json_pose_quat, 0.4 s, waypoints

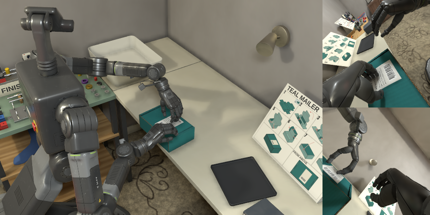R 408 -160 889, 87 -8 -48, 49 19 85, 16, tips 15 31 125, 21 62 125, 4 63 126, -13 63 121, -27 65 109. L 492 -1 841, 0 4 -100, -18 98 4, 41, tips 15 -19 124, 21 -74 125, 3 -77 126, -12 -75 122, -28 -77 109. Base. Camera -192 -1135 1894, 39 69 -60, 86 -51 -2
{"right": {"position": [0.408, -0.160, 0.889], "rotation": [0.412, 0.565, 0.650, 0.297], "gripper": 0.016, "thumb": [0.015, 0.031, 0.125], "index": [0.021, 0.062, 0.125], "middle": [0.004, 0.063, 0.126], "ring": [-0.013, 0.063, 0.121], "little": [-0.027, 0.065, 0.109]}, "left": {"position": [0.492, -0.001, 0.841], "rotation": [0.003, -0.088, 0.996, 0.022], "gripper": 0.041, "thumb": [0.015, -0.019, 0.124], "index": [0.021, -0.074, 0.125], "middle": [0.003, -0.077, 0.126], "ring": [-0.012, -0.075, 0.122], "little": [-0.028, -0.077, 0.109]}, "base": [0.000, 0.000, 0.000]}

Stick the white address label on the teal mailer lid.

{"right": {"position": [0.407, -0.160, 0.889], "rotation": [0.413, 0.565, 0.650, 0.296], "thumb": [0.014, 0.031, 0.125], "little": [-0.028, 0.065, 0.109]}, "left": {"position": [0.449, -0.004, 0.838], "rotation": [-0.002, -0.087, 0.996, 0.027], "gripper": 0.042, "thumb": [0.015, -0.019, 0.125], "index": [0.021, -0.075, 0.125], "middle": [0.004, -0.079, 0.127], "little": [-0.028, -0.078, 0.109]}, "base": [0.000, 0.000, -0.001]}
